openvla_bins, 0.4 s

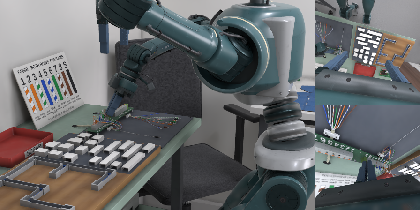R -155 22 1718, -46 89 7, 40 27 -88, 4. L -110 -156 1353, 0 96 29, -35 27 -90, 110. Base. Camera 1376, 1 -96 -29

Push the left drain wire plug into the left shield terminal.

130 124 127 130 133 122 44 128 128 128 128 128 128 255 128 128 128
